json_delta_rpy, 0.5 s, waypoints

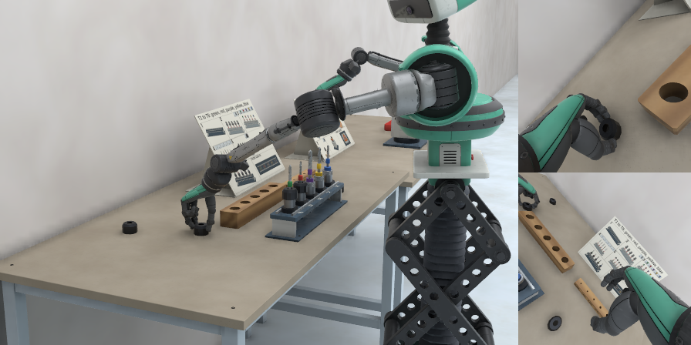R 357 -421 1061, 0 1 -100, 100 9 0, 58, tips 15 10 124, 24 83 125, 6 83 125, -10 40 66, -22 40 59. L 645 121 826, 0 1 -100, -90 43 0, 38, tips 15 -19 124, 24 -71 126, 6 -72 126, -10 -40 66, -22 -39 59. Base. Camera 87 2038 1473, 19 -95 -24, -98 -20 0

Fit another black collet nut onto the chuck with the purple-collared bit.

{"right": {"position": {"x": 0.0, "y": 0.1, "z": 0.1}, "thumb": {"thumb_x": 0.1, "thumb_y": 0.1, "thumb_z": 0.0}, "index": {"index_x": 0.0, "index_y": -0.3, "index_z": -0.1}, "middle": {"middle_x": 0.0, "middle_y": 0.1, "middle_z": -0.1}, "ring": {"ring_x": 0.0, "ring_y": 0.0, "ring_z": 0.1}, "little": {"little_x": 0.2, "little_y": 0.0, "little_z": -0.3}}, "left": {"position": {"x": -12.6, "y": -9.4, "z": 34.0}, "rotation": {"roll": 0.0, "pitch": 0.1, "yaw": 4.0}, "grip": 0.21, "thumb": {"thumb_x": 2.0, "thumb_y": -27.6, "thumb_z": -7.4}, "index": {"index_x": -1.8, "index_y": 13.8, "index_z": -3.6}, "middle": {"middle_x": -1.1, "middle_y": 13.5, "middle_z": -4.5}, "ring": {"ring_x": 0.1, "ring_y": 0.1, "ring_z": -5.2}, "little": {"little_x": 1.1, "little_y": -1.0, "little_z": -4.3}}}
